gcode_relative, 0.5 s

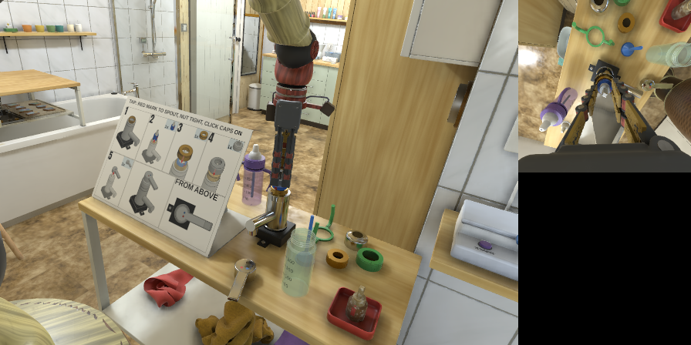R 584 265 170, 0 0 -100, -65 -76 0, 30. Camera 141 -274 503, 52 74 -43, 84 -54 8

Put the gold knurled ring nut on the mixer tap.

G91 G1 X-0.1 Y-0.5 Z17.6 A-0.1 B0.1 C0.0 S63.0
